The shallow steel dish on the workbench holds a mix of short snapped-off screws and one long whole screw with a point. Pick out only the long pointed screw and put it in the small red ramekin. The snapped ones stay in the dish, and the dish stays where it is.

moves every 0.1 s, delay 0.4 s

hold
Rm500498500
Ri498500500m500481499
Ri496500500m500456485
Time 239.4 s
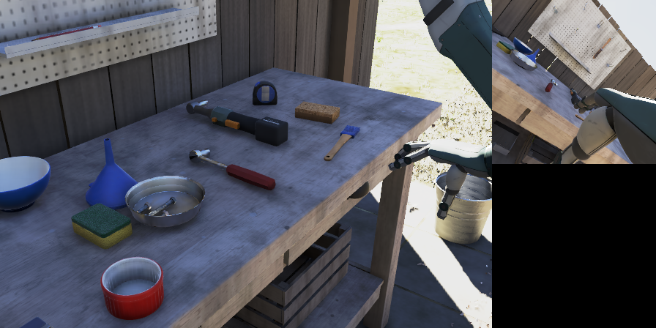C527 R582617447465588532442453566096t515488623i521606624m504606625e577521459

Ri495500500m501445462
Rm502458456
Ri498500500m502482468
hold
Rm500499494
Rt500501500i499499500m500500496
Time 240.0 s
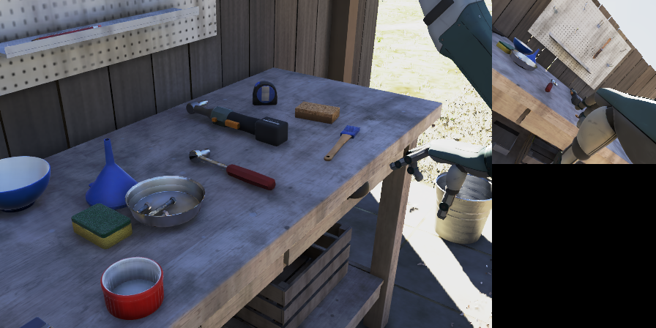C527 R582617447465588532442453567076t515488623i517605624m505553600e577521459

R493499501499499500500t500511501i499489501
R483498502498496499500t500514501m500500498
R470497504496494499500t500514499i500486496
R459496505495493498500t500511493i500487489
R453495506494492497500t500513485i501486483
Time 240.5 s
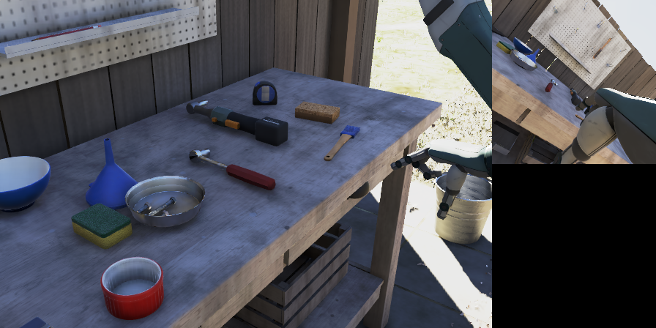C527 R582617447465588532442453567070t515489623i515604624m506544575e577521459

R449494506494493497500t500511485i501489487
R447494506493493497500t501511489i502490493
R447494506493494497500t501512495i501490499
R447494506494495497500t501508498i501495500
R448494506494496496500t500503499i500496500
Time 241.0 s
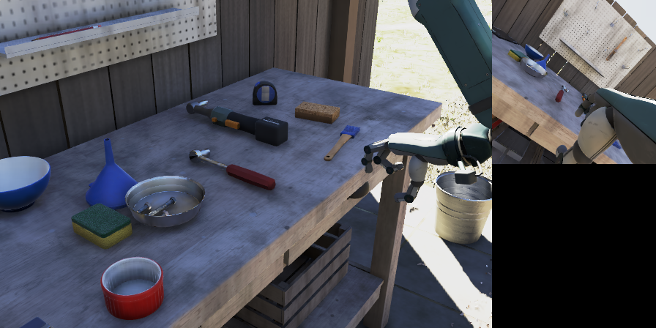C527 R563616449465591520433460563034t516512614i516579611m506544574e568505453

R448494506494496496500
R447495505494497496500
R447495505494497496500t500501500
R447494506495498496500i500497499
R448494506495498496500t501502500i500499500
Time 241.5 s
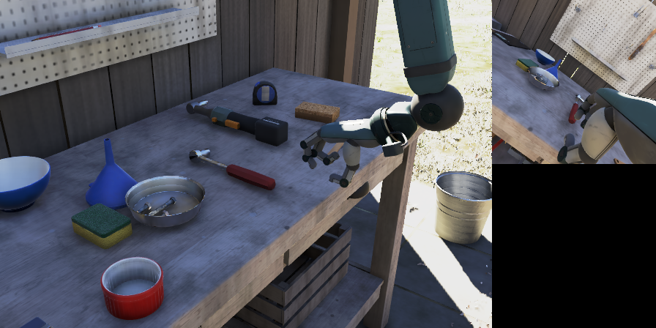C527 R536613452469595507426472560018t516524607i517569608m506544574e563486443

R448495506495499495500i500498499
R448496505495499495500i500501500
R448499505495500495500t500501500
R449504505495500496500
R450510506496500496500
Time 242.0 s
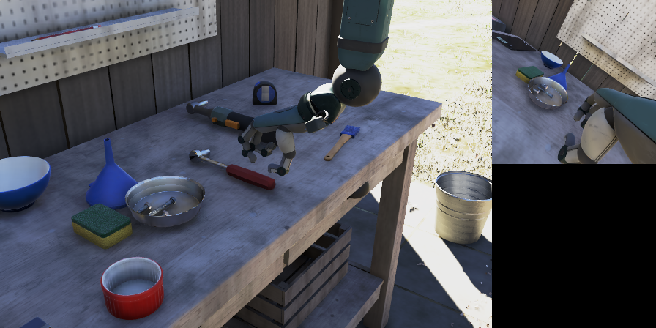C527 R509611455476597496421483559016t517525606i517567608m506544574e561478436

R456517506496500496500
R463522504497500497500
R473522503498500498500
R483519503499500499500
R491513502
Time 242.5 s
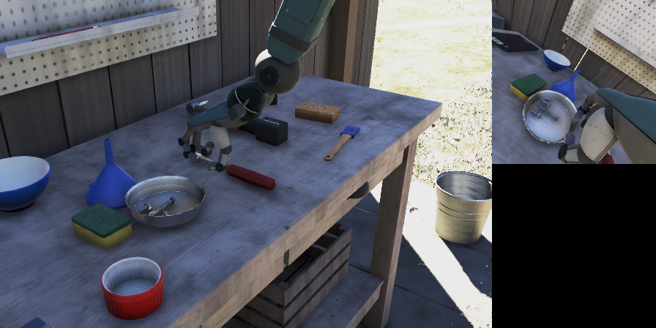C527 R482613458485598487420495560015t517526606i517568607m506544574e557486433

hold
hold
hold
R500501500t500501500i500499500
R496506501499501500500
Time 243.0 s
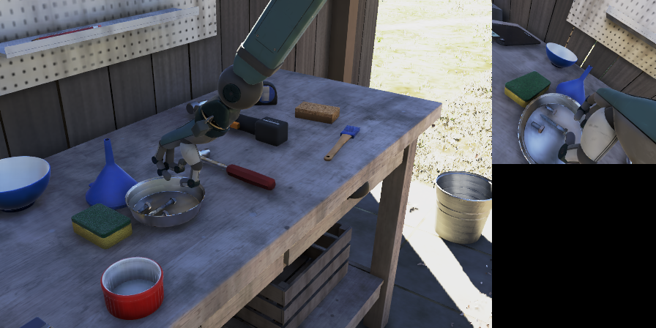C527 R472622459488598484420500560015t517526606i517568608m506544574e555503432

R493512501t500505499i500496499m500500498
R491518500499501501500t500501500i500499500m501500500
R492520499499501501500t501504499i501496499m500500498
R495518498t500499500i500499500m500500501
R497516498t500502499i500496499m500500499
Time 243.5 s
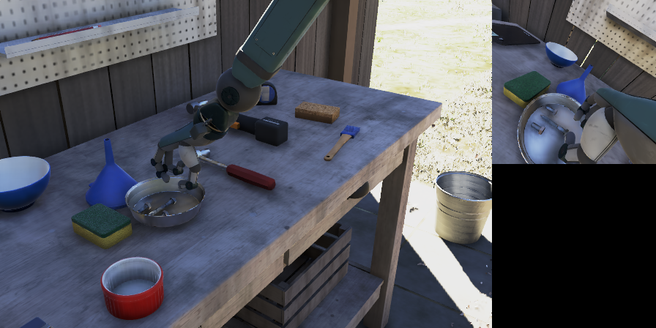C527 R471624459488598484420500560014t517527606i517567608m506544574e555505431

R498512498t500499501i500501501m500500502
R499508498i500501501
R499503499
hold
R500500500500500500500
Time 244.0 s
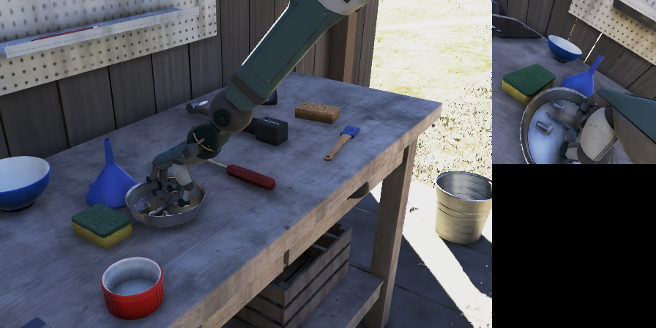C527 R467633458487598483421501561008t517530606i518563607m506543573e556518430

hold
Rt500505500i500495500
hold
Ri500495500
Ri501495500
Rt500501500i501495500
Rt500502500i501495500
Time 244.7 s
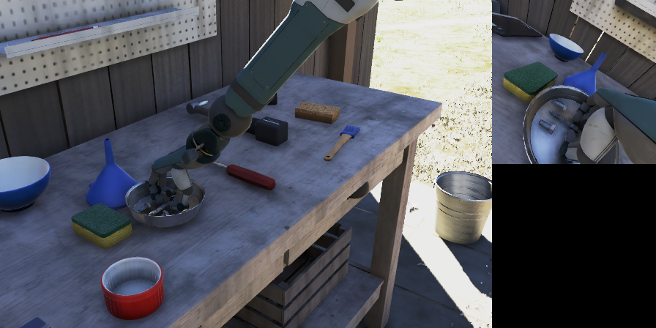C527 R467634458487598483421501561009t518530607i518564608m506543574e557521430

Rt500503500i500495500
Rt500503500i500495500
Rt500499499i500499499
Rt501502498i501497497m500500498
Rt501504497i501496496m500500497
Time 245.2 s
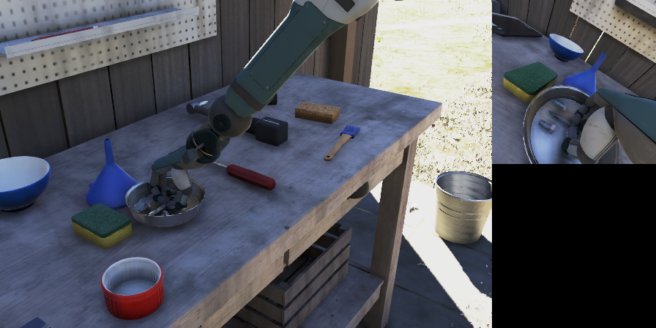C527 R467634458487598483421500561000t518535606i519556608m506543574e557521430

Rm500500497
R500498500t500505498i501495498m500500497
R501492500m500500497
R500484500m500500497
R500473499t500505498m500500497
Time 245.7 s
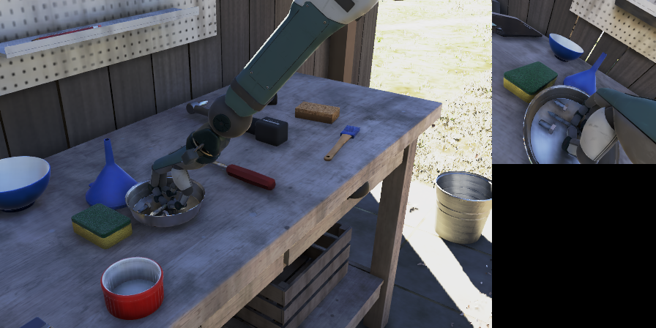C527 R467634458487598483421501561000t518536606i519554607m506544573e557521430

R500464497501498500500t501506498m500500497
R499461490504493499500
R499466482507488499500i501495498m500500497
R498476477509485499500
R497486475510484498500
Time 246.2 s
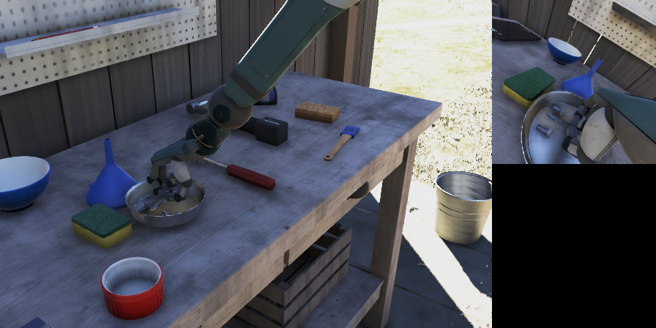C527 R467628458487598483421500561000t518536606i520553607m506544568e556514430

R497493474510484498500m500501498
R498496474510484499500
R498497474510484499500
R498497474510484499500
R497497474510485500500
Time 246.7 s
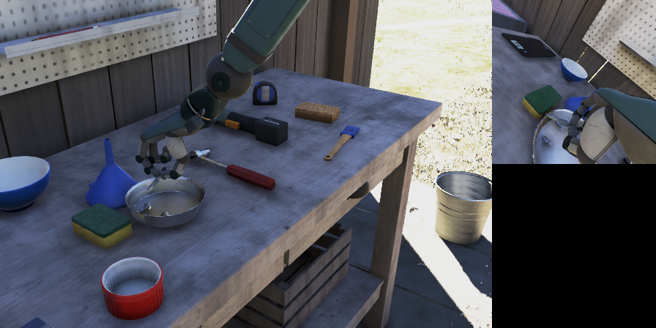C527 R466613450491599493410495543000t518537606i520553608m507544564e553496426

R498498474510485500500
R498497475510484500500
R499497475510484500500
R498497475510485500500
R499498474510484500500
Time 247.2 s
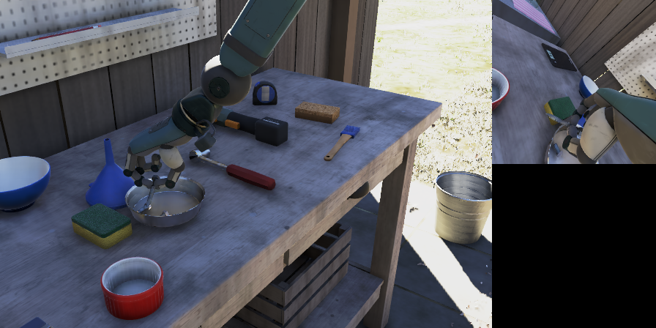C527 R465612437492599509401491515000t518537606i520553608m506545563e552493419

R499498474511484500500
R499498474511484501500
R499499474510485501500
R499500473510485501500
R498502471510485501500
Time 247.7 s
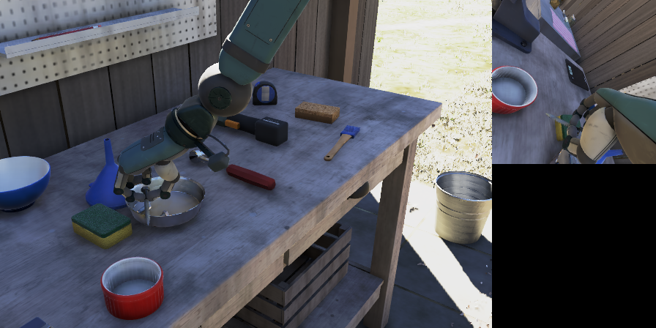C527 R464610425488596525402491485000t518537606i520553608m506545563e551491412

R498504470510485502500
R498506470509486502500
R499508472508488501500
R499508476506490501500
R500506481504493501500
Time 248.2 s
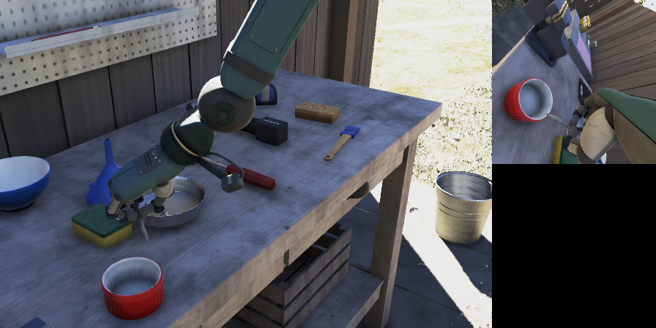C527 R463610412477590538410495457000t518537606i520553608m506545563e550490405

R500504489
R500502496500499500500
hold
hold
R500508500
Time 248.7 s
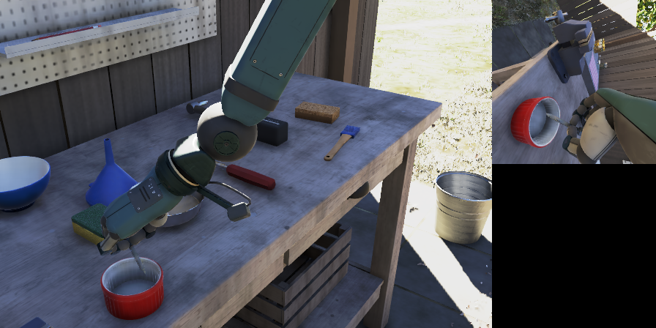C527 R462613400467584544420500440000t518537606i520553608m506545563e549494398

R500518501
R500524501
R500522501
R501517500
R501512500
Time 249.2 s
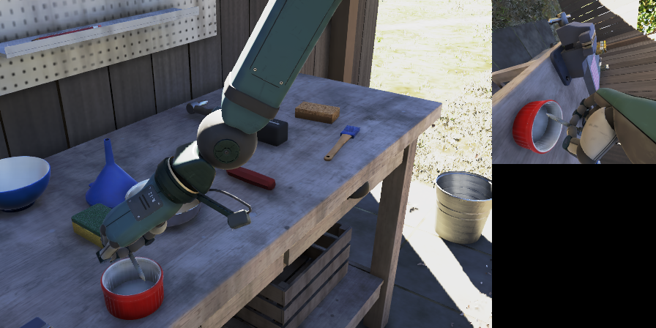C527 R462616399467583544421500439000t518537606i520553608m506545563e549496397

R501506500
hold
hold
hold
hold
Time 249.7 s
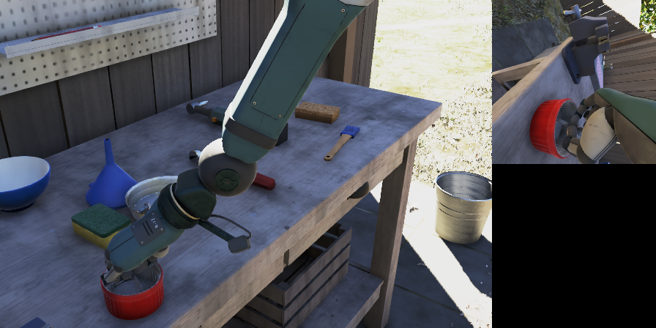C527 R462626399467583544421500439000t518537606i520553608m506545563e549506397

Rt501503498i500497498
R500498500500500501500t499500500i500499500
R500497500t500498500i500502500
R500495500t500495501i500505500
R500491500t500490500i499514500m500499503
R501486500t499482503i498521500m500500506
R503479500t497484502i496522502m500500506
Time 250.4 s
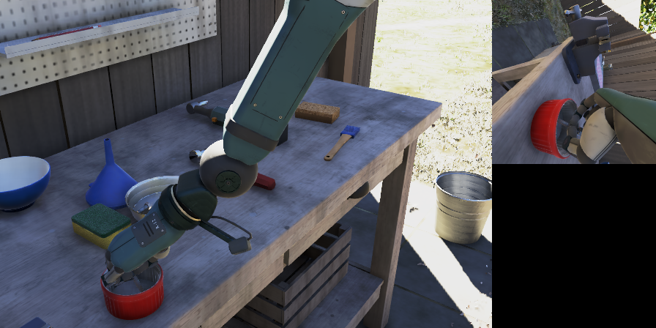C527 R462625399466583544421500439000t518536607i520553608m506545563e549506397

R505472500t498490501m500500506
R509467500t498494501m500499505
R513465500i499502500m500499504
R515468500m500500503
R516473501t500499500i499500500
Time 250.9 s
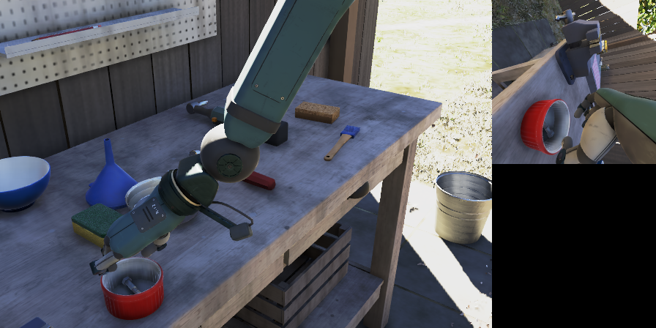C527 R462618399466583544421499439028t516518609i517577610m506544569e549500397

R513482501
R509489501
R505496501
hold
hold
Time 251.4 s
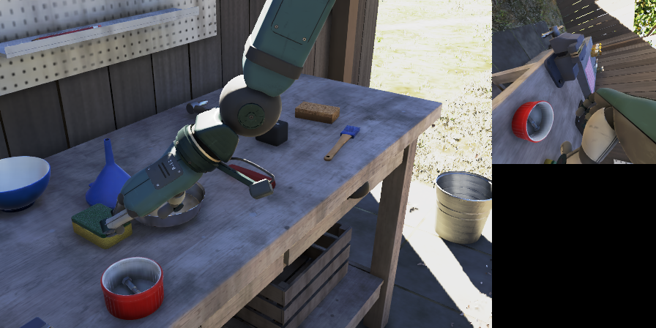C527 R469602399466583544421499439033t515514610i515580610m506544574e551481397

hold
R500500500
hold
hold
hold
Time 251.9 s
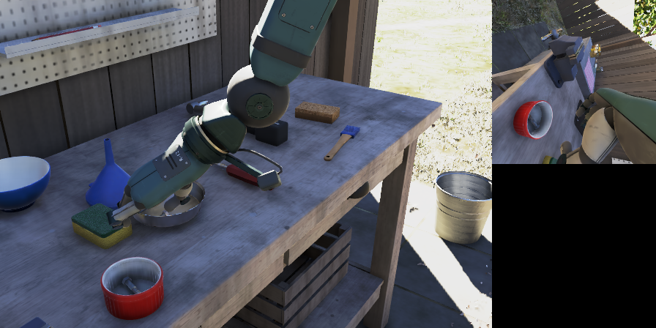C527 R471601399466583544421499439033t515514610i515580610m506544574e552478397

hold
hold
hold
hold
hold
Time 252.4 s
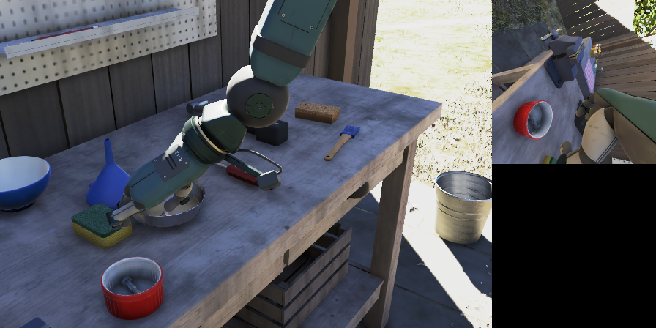C527 R471601399466583544421500439033t515514610i515580610m506544574e552478397

done
